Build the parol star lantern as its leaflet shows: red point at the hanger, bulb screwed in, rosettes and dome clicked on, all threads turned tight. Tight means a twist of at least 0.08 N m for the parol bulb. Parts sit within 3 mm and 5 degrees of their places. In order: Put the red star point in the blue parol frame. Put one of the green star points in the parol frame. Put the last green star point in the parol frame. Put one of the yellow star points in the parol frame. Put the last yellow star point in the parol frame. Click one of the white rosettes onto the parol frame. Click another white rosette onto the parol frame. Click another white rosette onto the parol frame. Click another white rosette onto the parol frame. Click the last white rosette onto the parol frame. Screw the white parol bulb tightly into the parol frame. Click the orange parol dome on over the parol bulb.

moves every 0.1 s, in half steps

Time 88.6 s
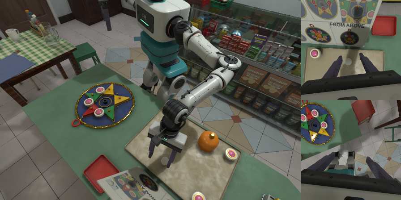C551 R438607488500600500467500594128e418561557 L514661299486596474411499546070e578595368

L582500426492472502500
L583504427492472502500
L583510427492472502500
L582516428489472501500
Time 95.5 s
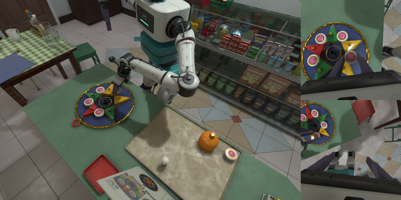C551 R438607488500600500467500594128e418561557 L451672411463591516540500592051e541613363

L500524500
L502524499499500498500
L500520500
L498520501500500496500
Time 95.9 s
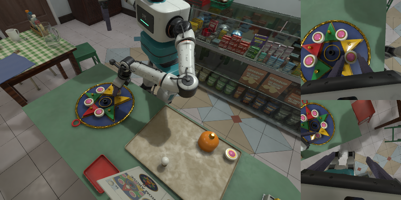C551 R438607488500600500467500594128e418561557 L451676411463591516540501592051e541615364

L500522500
L503512501
L504498500501500502500
L504496500
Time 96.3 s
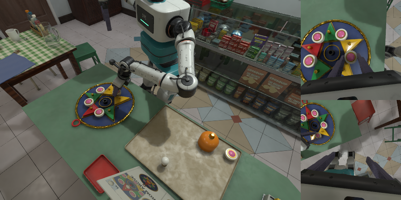C551 R438607488500600500467500594128e418561557 L451676411463591516540501592051e541615364

hold
hold
hold
L500496500502500499515
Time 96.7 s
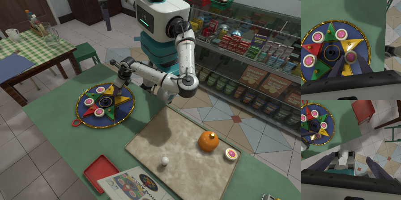C551 R438607488500600500467500594128e418561557 L451676411463591516541500591051e542615364

hold
L500496500
hold
L502496499500500500504
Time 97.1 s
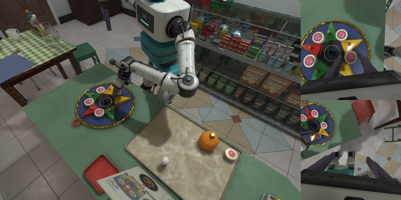C551 R438607488500600500467500594128e418561557 L451676411463591516540500591070e542614364

L502472499e498482496
L506448494500498500500
L529444470498492496500
L556454444499486494500
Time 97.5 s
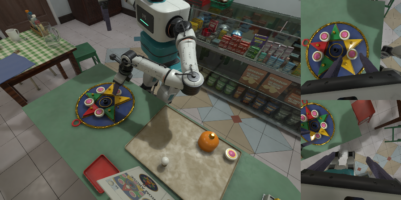C551 R438607488500600500467500594128e418561557 L456665407463592514537500593070e545609362

L571472430499484494500
L577486424498482492500
L581490422498482492500
L581490424498482492500
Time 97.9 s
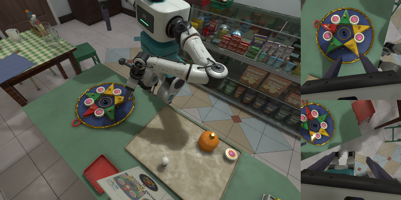C551 R438607488500600500467500594128e418561557 L473662390466594508523500597070e565601364

L581490424498482492500
L582490426500482491500
L583490427500480491500
L583490427498480492500
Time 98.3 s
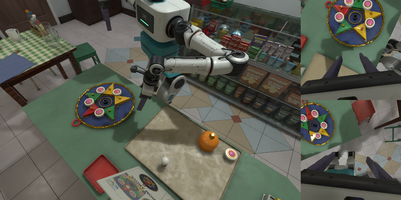C551 R438607488500600500467500594128e418561557 L491659373471596503509500600070e584592372

L584490429498482492500
L588490432500482491500e552476542
L589490433500480491500e544486540
L589490433500480491500e539482538
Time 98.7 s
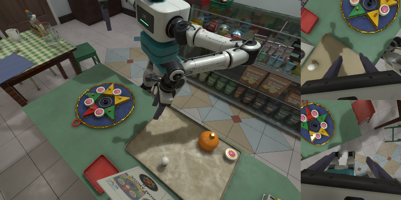C551 R438607488500600500467500594128e418561557 L511657358476597499494500600070e597586381

L591490437501482490500e533480535
L592490439500482491500
L593490440500480491500
L594490442501480490500
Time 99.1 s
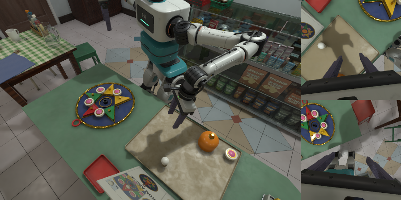C551 R438607488500600500467500594128e418561557 L532654345483598497480500598070e604582389

L596490443502482492500
L598490446501482493500
L599492448500480491500e511496517
L598494449501480490500
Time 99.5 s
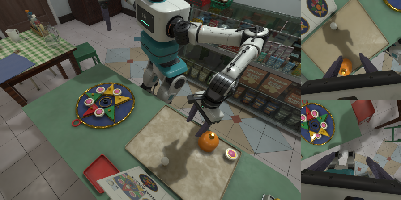C551 R438607488500600500467500594128e418561557 L554652333489599496466500594070e607579394

L599496451502482492500
L599500453502482492500
L600500454502480492500
L599502453502480492500
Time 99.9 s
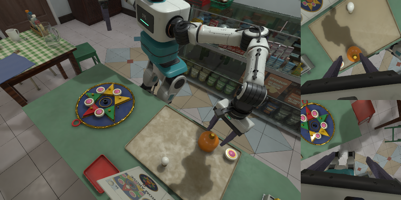C551 R438607488500600500467500594128e418561557 L576652322494600498452499588070e607579394

L597514456502482492500
L590530460502484492500
L573554467501486493500
L553574476500490496500
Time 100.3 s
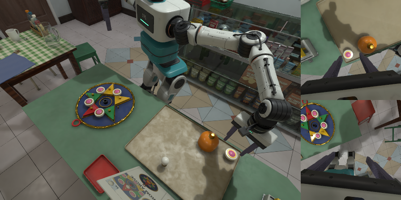C551 R438607488500600500467500594128e418561557 L594661315499600500442499582070e603582389

L529570486
L512552493499498498500
L505528497
L499510498499500498500
